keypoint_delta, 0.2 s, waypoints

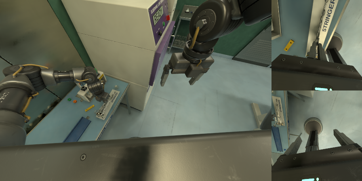R 168 285 229, 0 100 0, 100 0 6, 110. L -247 654 331, 0 100 1, 94 0 -35, 8. Camera 1622, 0 83 55, 100 0 0

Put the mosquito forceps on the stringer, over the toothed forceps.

R500500500500500500500500500 L500508502494499501508499496
